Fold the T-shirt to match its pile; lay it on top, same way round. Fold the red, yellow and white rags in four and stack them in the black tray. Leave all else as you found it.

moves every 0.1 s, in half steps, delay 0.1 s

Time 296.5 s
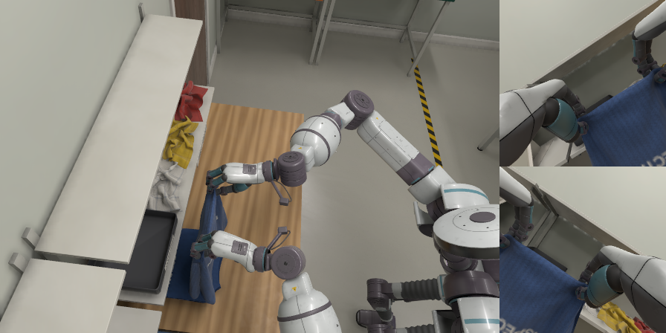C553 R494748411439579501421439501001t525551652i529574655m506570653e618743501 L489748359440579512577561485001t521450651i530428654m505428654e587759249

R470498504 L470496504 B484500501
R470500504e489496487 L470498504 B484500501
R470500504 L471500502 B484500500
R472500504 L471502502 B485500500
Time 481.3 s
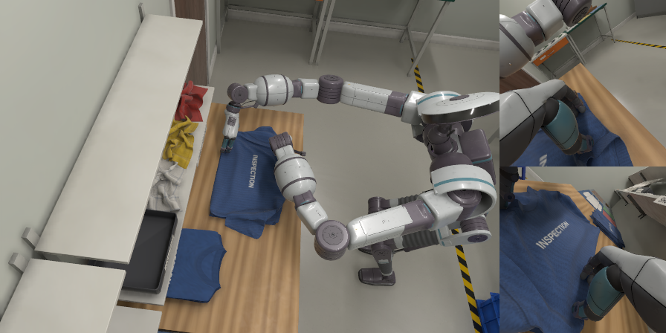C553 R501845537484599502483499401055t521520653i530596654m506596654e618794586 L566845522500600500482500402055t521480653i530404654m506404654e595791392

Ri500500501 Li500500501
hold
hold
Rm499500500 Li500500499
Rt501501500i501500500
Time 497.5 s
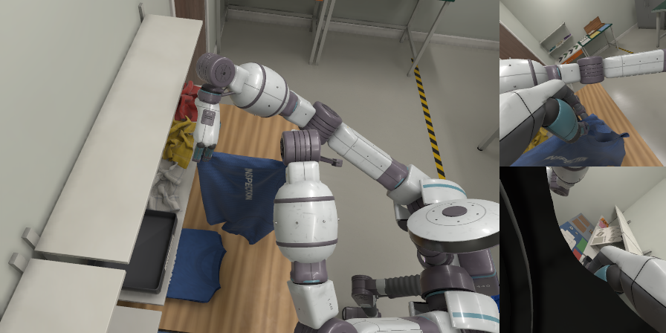C553 R484719424481598502492500400000t521550652i530568655m506566652e580729470 L550719418497600501489500401003t523451652i530428654m506428654e563721297

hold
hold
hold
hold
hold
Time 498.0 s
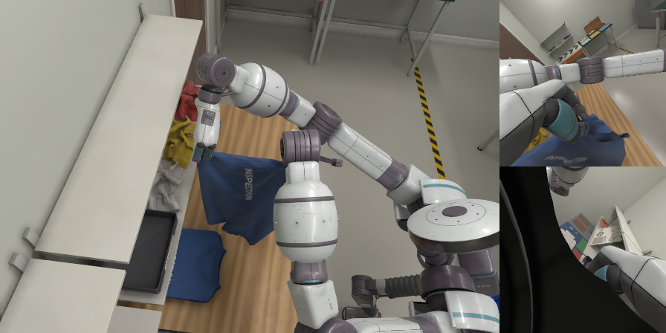C553 R484719424481598502492500400000t521550652i530568655m506566652e580729470 L550719418497600501489500401003t523451652i530428654m506428654e563721297

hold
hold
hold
R499504494 L499504494
R497510485 L497510485
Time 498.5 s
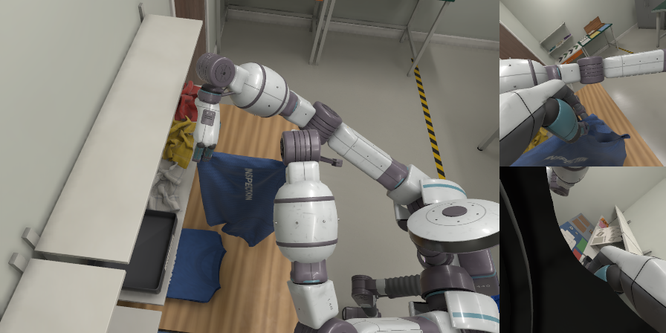C553 R484719424481598502492500400000t521550652i530568655m506566652e580729470 L550719417497600500489500401003t523451652i530428654m506428654e563722297

R496518472 L495518474
R496522464 L495524466
R495528460 L495528458
R494530456500500502500 L494530454
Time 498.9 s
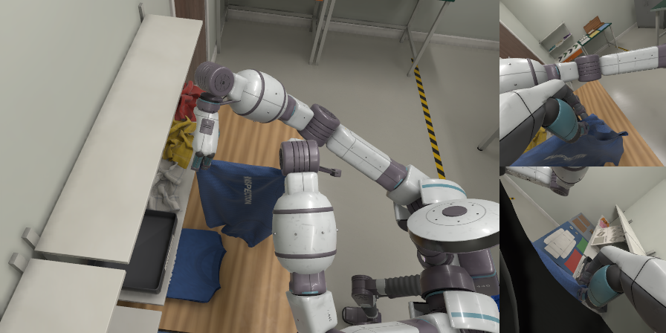C553 R483724417481598502492501400000t521550652i530568655m506566652e578733470 L550725410497600501490500401003t523451652i530428654m506428654e562726290

R494532454 L494532454e505520450
R494532454 L494532456e507518452
R496530454 L494530456e503526458
R496528454 L494532456e503530458
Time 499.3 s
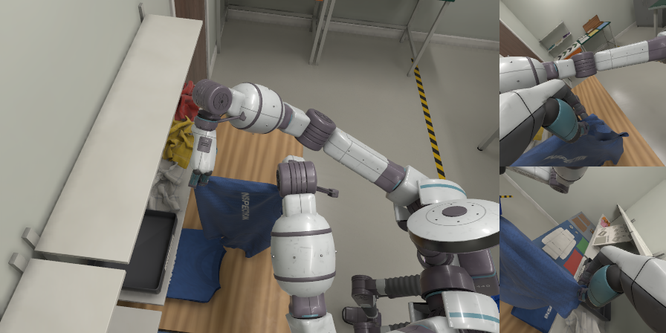C553 R482731407480598502492501400000t521550652i530568655m506566652e576737469 L548731400496600501490500401003t523451652i530428654m506428654e563732279

R494532456500500502500 L494532456
R494532456e495514497 L494532456
R495530458 L496530456
R495528458 L496530456
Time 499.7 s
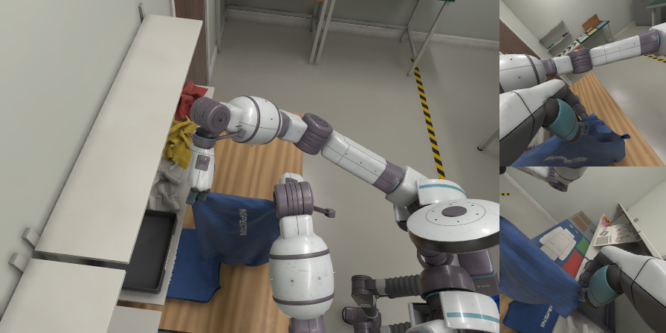C553 R481738397479598502492501400000t521550652i530568655m506566652e574740467 L547739391496600501490500401003t523451652i530428654m506428654e565738270

R495530458 L496530456
R496530456500498502500 L493530457
R496528456 L493530459e515518460
R495528458 L495530458
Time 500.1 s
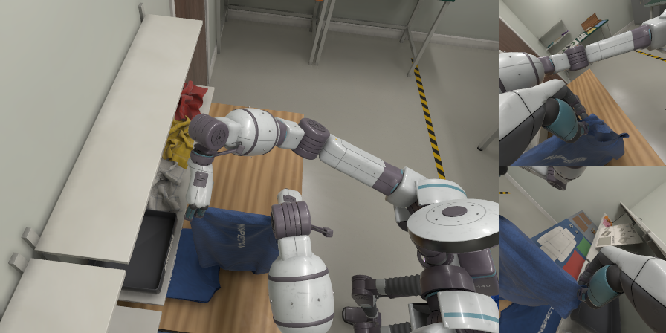C553 R480744388479598502492501400000t521550652i530568655m506566652e572744464 L546745382496600501490500401003t523451652i530428654m506428654e567744261

R495528458 L497530458
R495528460500500502500 L495530458
R495528460e496510491 L493528459
R497530460 L495530460
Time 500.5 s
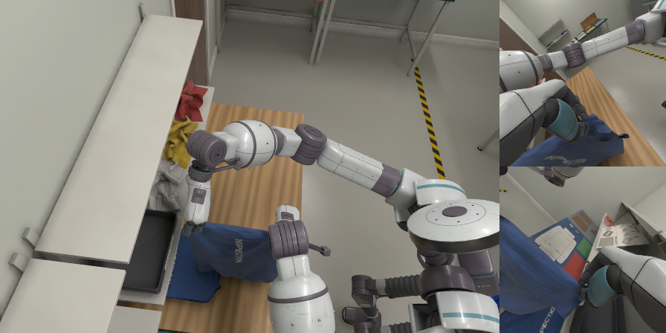C553 R479751379478598502492501400000t521550652i530568655m506566652e570747461 L545752372496600501490500401003t523451652i530428654m506428654e571749252

R497528460 L497530460
R495528460500500502500 L497528460e520518464
R495530460 L497530460e525516463
R497530460 L495530460
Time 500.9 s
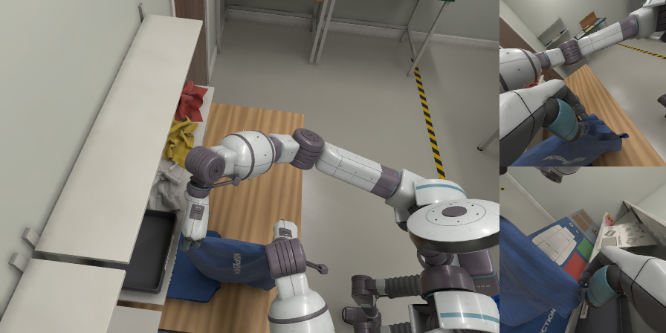C553 R478757370477597502492500400000t521550652i530568655m506566652e568750457 L544759364496600501490500401003t523451652i530428654m506428654e575754245

R497530460500500502500 L495530460
R495528460 L496530462
R496530462 L496530462
R496530462500500502500 L496530462
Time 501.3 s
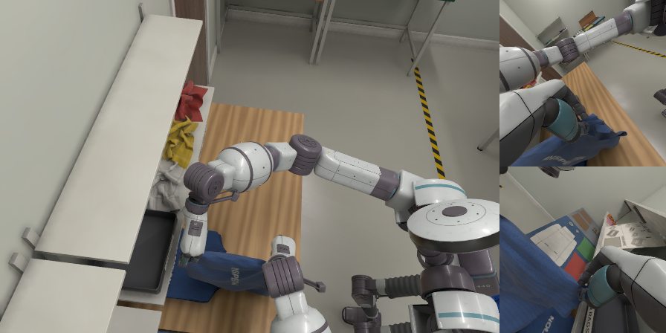C553 R477764362477597502492500400000t521550652i530568655m506566652e566753453 L543765355496600501490500401003t523451652i530428654m506428654e580759238

R496528462 L494530462
R496528462e496510483 L496528462
R496528464e496508483 L496528464
R497528467e494508482 L495528466
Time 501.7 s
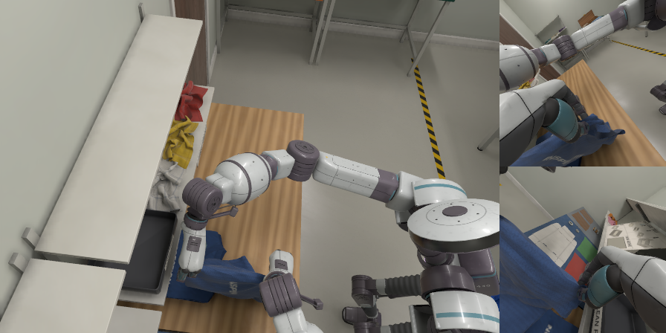C553 R476770354476597502492500400000t521550652i530568655m506566652e565756448 L543772347496600501490500401003t523451652i530428654m506428654e586763232

R497526469 L497528469e521512478
R496524470 L496524470e524506477
R496522472500500502500 L498522473
R497522475 L498522473
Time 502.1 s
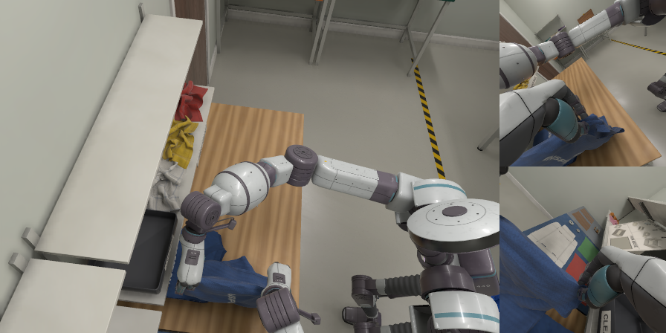C553 R476775347476597502492500400000t521550652i530568655m506566652e564758445 L542777340496600500490500401003t523451652i530428654m506428654e590766227

R497520477 L497520477
R498518481 L498516481
R499514485 L499512485
R500506492 L500508492
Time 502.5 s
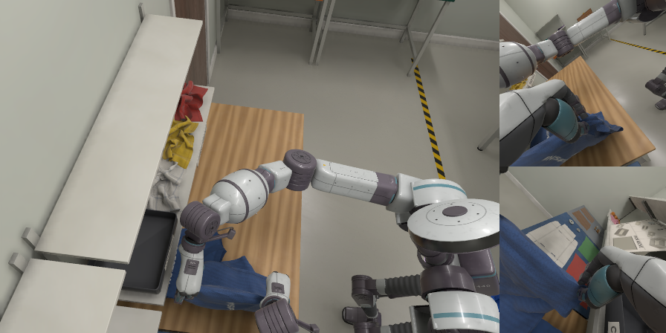C553 R475779343476597502492500400000t521550652i530568655m506566652e563759442 L542781336496600500490500401003t523451652i530428654m506428654e593767224

R499502496 L499504496
hold
R500500500
hold
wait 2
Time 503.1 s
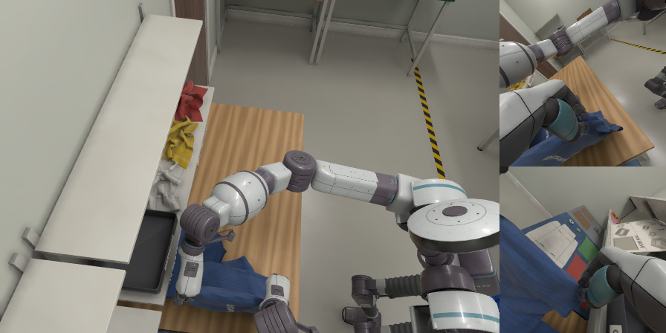C553 R475780342476597502492500400000t521550652i530568655m506566652e563760441 L541782336496600500490500401003t523451652i530428654m506428654e594768224

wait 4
L502500500
R501504506 L503504507
R503508515 L501508515
R503512525 L501514523498500500500
R503516531498500500500 L503518531
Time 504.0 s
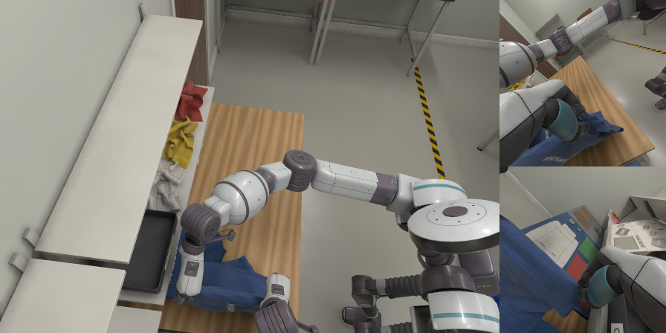C553 R475781344475597502492500400000t521550652i530568655m506566652e564761444 L542783337497600500490500401003t523451652i530428654m506428654e592769225

R504522538496498499500 L505522540498500502500
R504526544496498499500 L505524542498500502500
R504526544496498499500 L506528544496500501500e477498521
R504526544496500499500e514524546 L506530544496498501500
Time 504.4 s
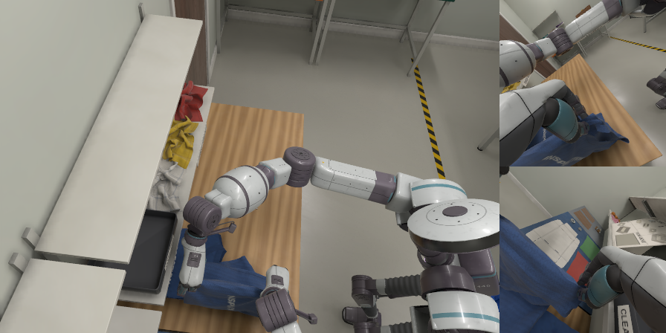C553 R476785353475597500493498400000t521550652i530568655m506566652e565767453 L542788346496600498490498401003t523451652i530428654m506428654e587769229

R506528546496500499500e514522546 L504528546496500501500
R506526546496498501500e516524547 L504530546496500501500
R504530546494498501500 L506532546496500501500
R504530548494498499500 L506532546496500501500
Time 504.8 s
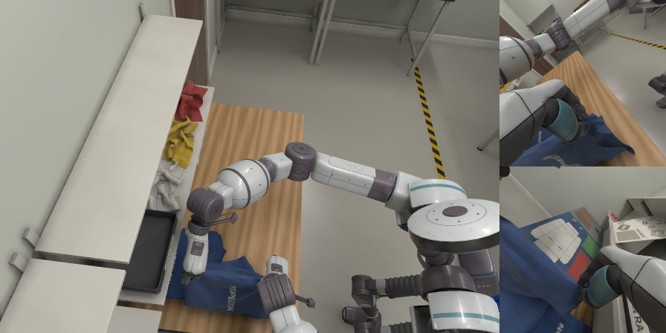C553 R477791361475597497493495400000t521550652i530568655m506566652e568771461 L543794354496600494490494401003t523451652i530428654m506428654e583769234

R506530548494498499500 L506532548494500501500
R506532548492498498500 L506532548491500502500
R506532548492498498500 L506532548491500502500
R504532548492498498500e522530540 L506532548493500503500e472498543
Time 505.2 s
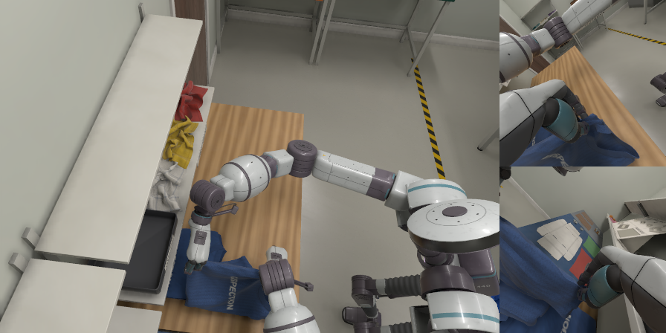C553 R478798372476597491494489401000t521550652i530568655m506566652e572781472 L544802366495599488490488401003t523451652i530428654m506428654e574771245

R504532546492498500500e522528538 L506534546494500501500e472498541
R504532546492498500500e523530536 L506534544494500501500
R506532546492498498500 L504534544493498503500
R504530546494498499500 L504532546493500503500
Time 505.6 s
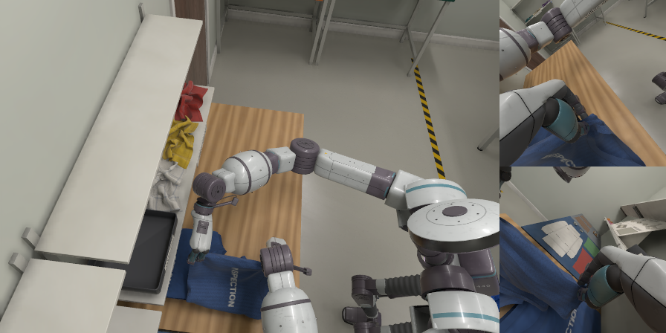C553 R479805382476596485496483402000t521550652i530568655m506566652e577787480 L546809376495598483491482402003t523451652i530428654m506428654e568771254

R504530544494498501500 L506532546494500501500
R504532546494498501500 L506534544494500501500
R506532544492498500500 L504534544493500503500
R504528544492498500500 L504534544493500503500e479498549
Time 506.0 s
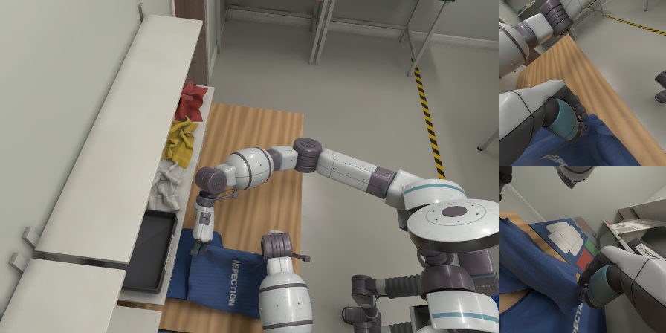C553 R480811391476595480497479402000t521550652i530568655m506566652e581792485 L546816384495597478491478403003t523451652i530428654m506428654e563773262

R505530542494498501500 L505532542494500501500
R503528542494498501500 L503530540494500501500
R504530538 L504532538494500501500
R503528533496500499500e516516518 L504528536496500501500
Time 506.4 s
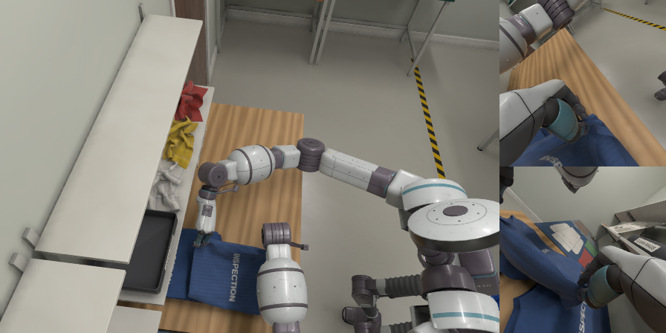C553 R481818401476594474499473404000t521550652i530568655m506566652e587799490 L547824394494596472491472404003t523451652i530428654m506428654e558774275

R503526533494500501500e518514520 L503528533496500501500
R505526534494498501500 L503526531495500503500
R504524530 L503524531496500501500
R504524530496498499500 L504526530496500501500e491502533
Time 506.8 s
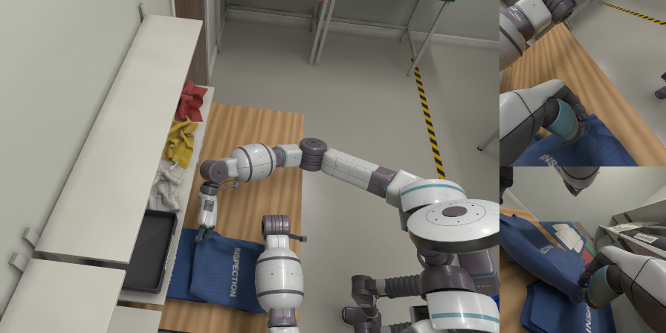C553 R482824408476592470500469405000t521550652i530568655m506566652e591803494 L548830401493595469492468406003t523452652i530429654m506428654e555776283

R502524529 L502526527496500501500e492500535
R502524527496500501500 L502522527496500501500
R503520525496500501500 L503522525
R505524524496498499500 L503524523498500502500
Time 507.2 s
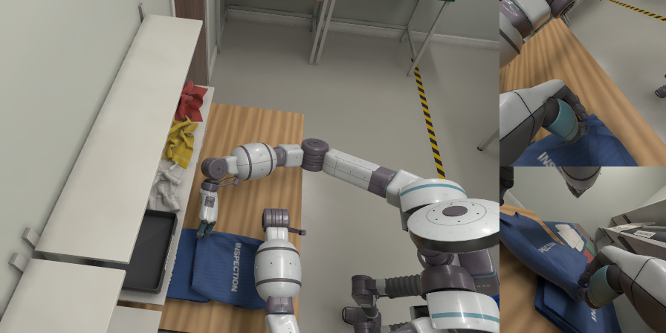C553 R482829414476591467500466406000t521550652i530569655m506566652e594806496 L548835407493594465492465407003t523452652i530429654m506429653e553777291

R501518521 L502518519498500502500
R500516516498500500500 L502514517498500502500
R501512513 L501512513
R502508509 L500508508
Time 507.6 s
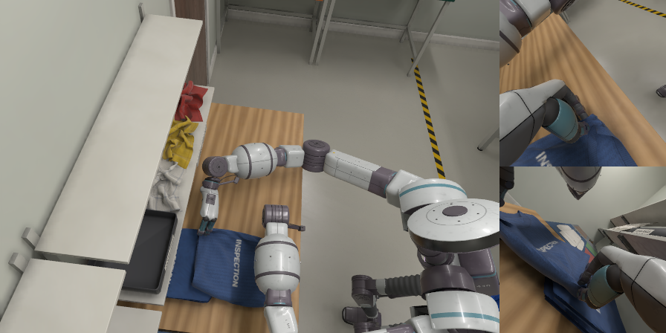C553 R483833418477591465500464407000t521550652i530569655m506566652e595808496 L549839411493593463492463407003t523452652i530429654m506429653e552778295

R501502504500500502500
hold
hold
hold
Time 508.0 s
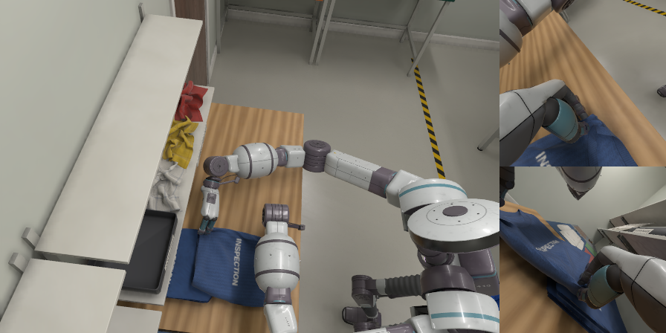C553 R483833418476590465501464407000t521550652i530569655m506566652e596809497 L549839412493593463492463407003t523452652i530429654m506429653e552778295

hold
L500502500498500500500
hold
hold
hold
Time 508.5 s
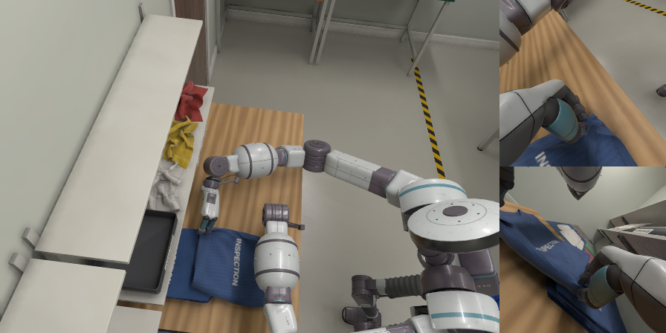C553 R483833418476590465501464407000t521550652i530569655m506566652e596809497 L549840412493593463492462408003t523452652i529429654m506429654e552778296

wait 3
Lt501482493i499513495m500506498
Lt501486495i500511496m500505498
L500502500t500488496i500510497m500504499
Lt500493498i500506498m500502499
Lt499501500i500501500m500499500
L502502502t499508501i500495501m500495501
Lt499509501i500494501m500495501
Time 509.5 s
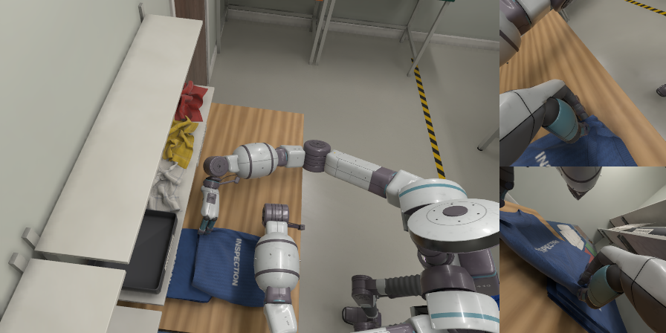C553 R483833418476590465501464407000t521550652i530569655m506566652e596809497 L549840412493593463492462408008t522455653i530428654m506427654e552778296

Lt499508501i500494500
Lt500503500i500498500
hold
Li500499500m500499500
Lt500502500i500498500m500497500
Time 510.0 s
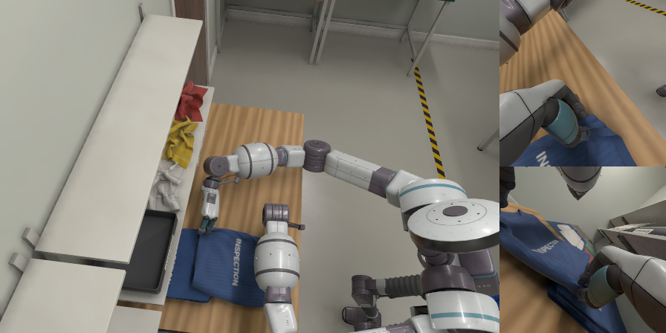C553 R483833418476590465501464407000t521550652i530569655m506566652e596809497 L549840412493593463492462408018t522462653i530423655m506423655e552778296

hold
hold
L500500502t500502500i500499500
Lt500503500i500497500m500497500
hold
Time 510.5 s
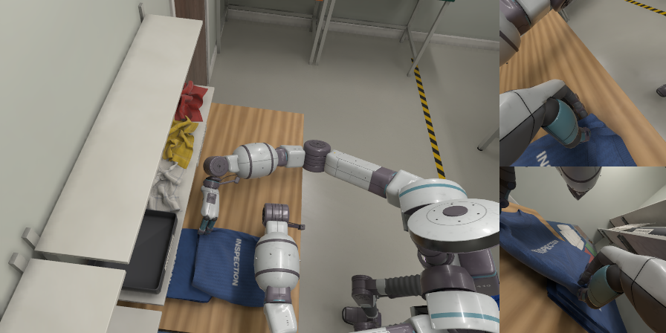C553 R483833418476590465501464407000t521550652i530569655m506566652e596809497 L549840412493593463492462408023t521464653i530420655m506420655e552778296

hold
Lt500501500
L500502502t500503500i500497500m500498500
hold
hold
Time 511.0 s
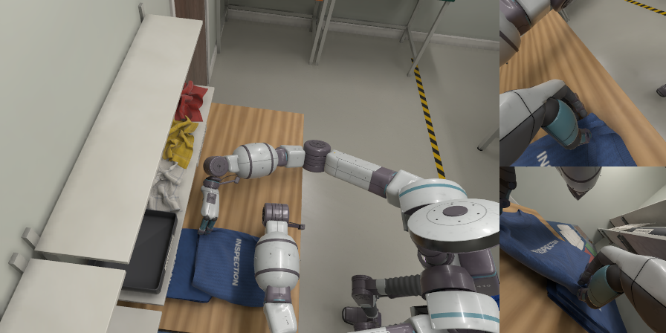C553 R483833418476590465501464407000t521550652i530569655m506566652e596809497 L549840412493593463492462408029t521467653i530417655m506417655e552779297

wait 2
Lt500501500m500499499
L500500502t500503500i500497499m500497499
Lt500501500i500499500m500499500
L502498502t500504500i500496500m500496500
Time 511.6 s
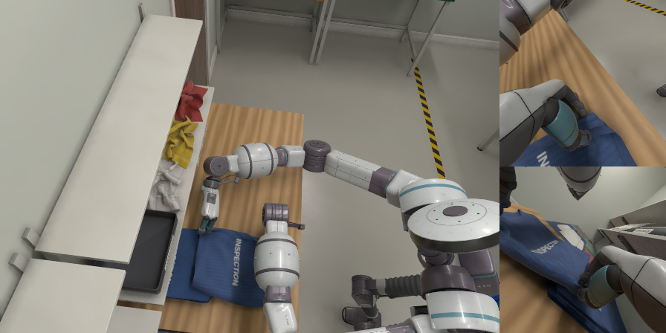C553 R483833418476590465501464407000t521550652i530569655m506566652e596809497 L549840413493593463492462408036t521470653i530414654m505414654e552779297

L501494504502500500500t501502500i500498500m500498500
L501482506504500499500t501504500i500496500m500496500
L501470504506500499500t500501500i500499500m500499500
L501460504506500499500t500503500i500497500m500497500e500482492
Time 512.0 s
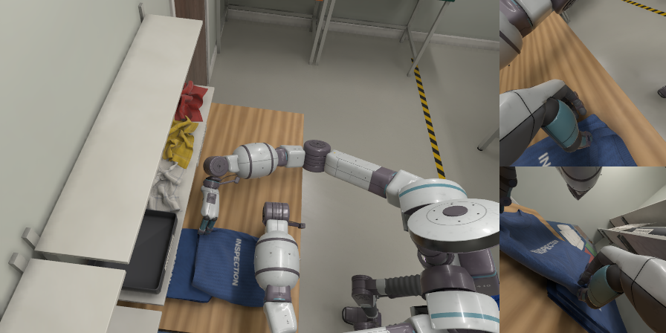C553 R483833419476590465501464407000t521550652i530569655m506566652e596809497 L549838414493593465492464407042t522473653i530410655m505411654e552778296

L501460504508500500500e500482492
L501476504
hold
R498502500 Lt500501500
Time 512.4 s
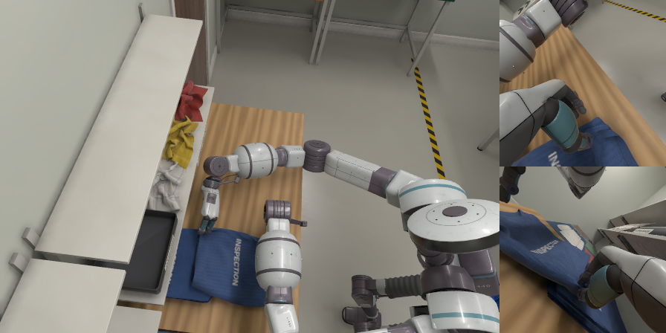C553 R483833418476590465501464407000t521550652i530569655m506566652e596809497 L549831415493595469492468405047t521475653i530408655m505408654e552775295

hold
hold
L495482495504500499500
L490464490506500499500i500501500
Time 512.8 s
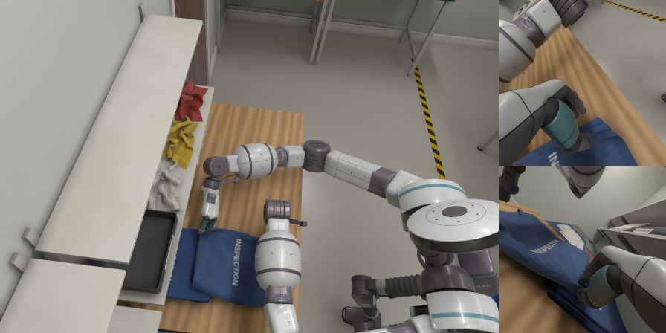C553 R483833418476590465501464407000t521550652i530569655m506566652e596809497 L549831415493595469492468405047t521476653i530408655m505408654e552775294

L481452475508500500500
L471450463510502500500i499500500
R500500500 L460448452512502503500t500499500i500501500m500501500e514484440
L453452446510500502500
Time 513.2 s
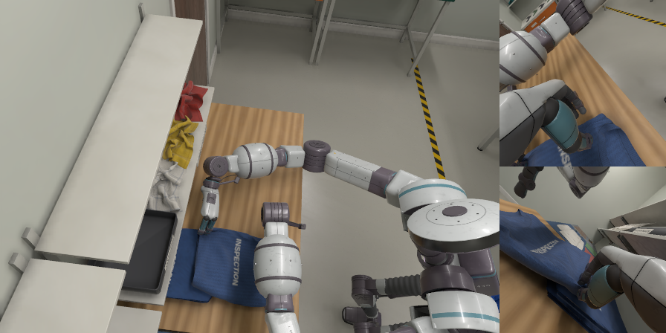C553 R483833418476590465501464407000t521550652i530569655m506566652e596809497 L544821409492597476491475403047t521476653i530409655m505408654e555773284

L448454441510500502500t500497500i500502500
L446462441509500504500t500499500i500501500
L444472440511500505500
L445484445510500502500e522504446
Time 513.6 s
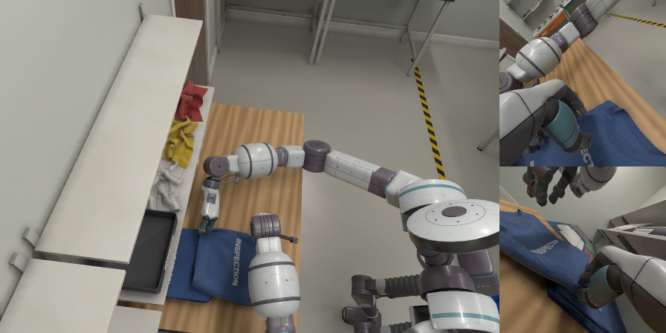C553 R483833418476590465501464407000t521550652i530569655m506566652e596809497 L533812396489598484492483402044t521474653i530410655m505409654e559773271

L448492449509502504500m500501500
L449498454509502504500
L449502454509500504500t500497500i500502500
L445500453509500504500t500499500i500501500
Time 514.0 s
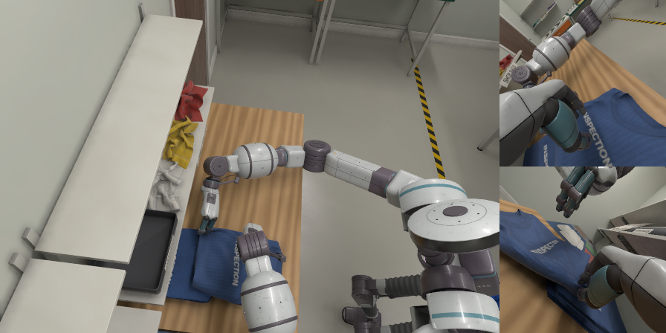C553 R483833418476590465501464407000t521550652i530569655m506566652e596809497 L521810386487599492491490401044t521474653i530410655m505410654e564776262

L445500455509502504500
L443500454509502504500e514510474
L442500456507502504500m500501500e514504474
L441500454507502504500
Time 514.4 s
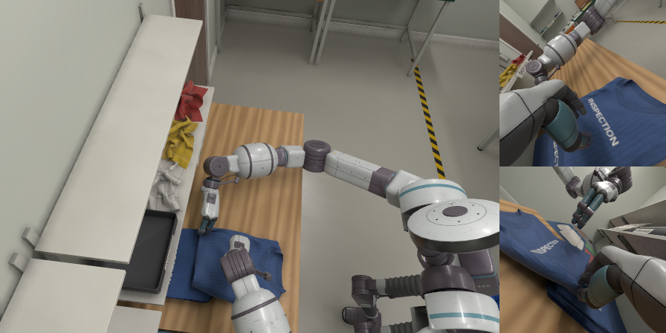C553 R483833418476590465501464407000t521550652i530569655m506566652e596809497 L509810376483599499490497401042t521473653i530411655m505410654e567778256

L438500455509502504500t500497500i500502500
L438500455509500506500t500499500i500501500
L441502460507500506500i500499500
L450500466507500504500i500499500m500501500
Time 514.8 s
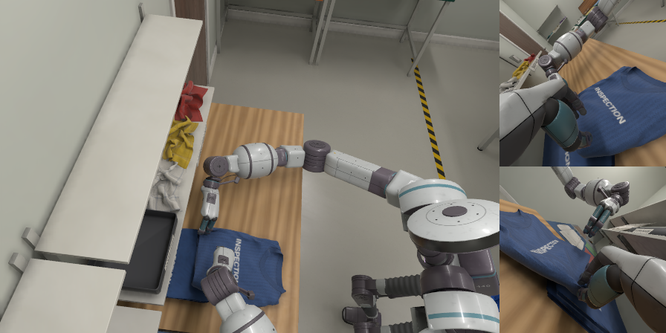C553 R483833418476590465501464407000t521550652i530569655m506566652e596809497 L497810367481598505489503401039t522472653i530413655m505411654e568781254

L463502475505502503500
L471500481
L485498493502500502500
L496500499
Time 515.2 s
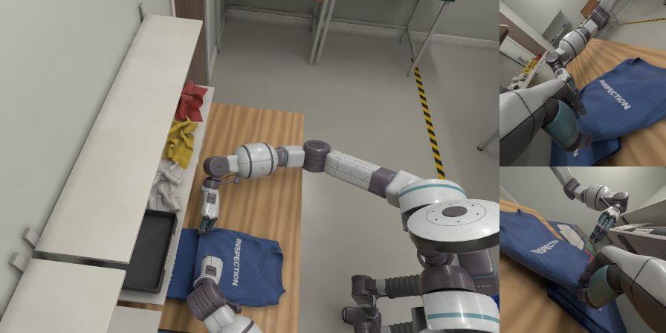C553 R483833418476590465501464407000t521550652i530569655m506566652e596809497 L488810361479597509488507401040t521472653i530411655m506412654e569783253

hold
hold
L494506501
L487514501504500499500e500504502
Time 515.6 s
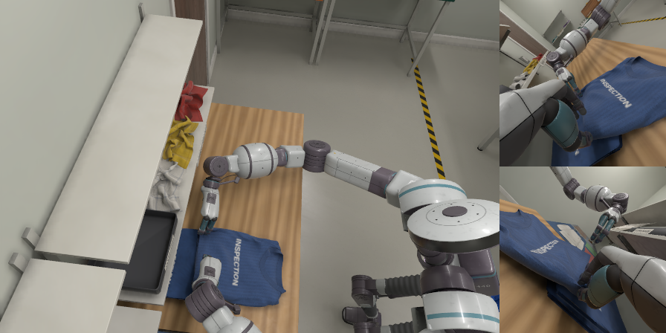C553 R483833418476590465501464407000t521550652i530569655m506566652e596809497 L488810361478597509488507401040t521472653i530411655m506412654e569783253

L479526501506502499500i500501500
L473534500508502500500
L471538502508502500500t500497500i500502500m500501500
L471540502508502500500t500499500i500501500
